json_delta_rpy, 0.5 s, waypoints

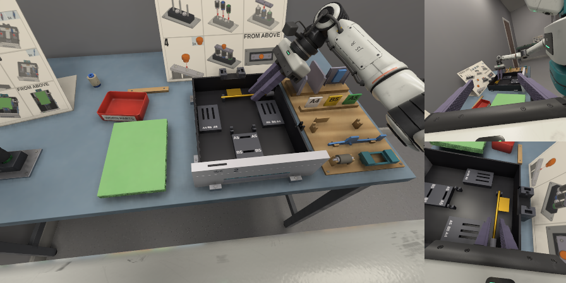R 601 -192 17, -1 57 -82, 100 2 0, 24. L 319 340 289, 45 -89 -7, -89 -44 -16, 128. Base. Head -6 56. Camera 141 -7 443, 56 -5 -83, -10 -100 0

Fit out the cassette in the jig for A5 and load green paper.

{"right": {"position": {"x": 0.1, "y": 0.1, "z": 0.1}}, "left": {"position": {"x": 19.5, "y": 0.6, "z": 4.5}, "rotation": {"roll": -2.8, "pitch": 1.2, "yaw": -3.4}}}
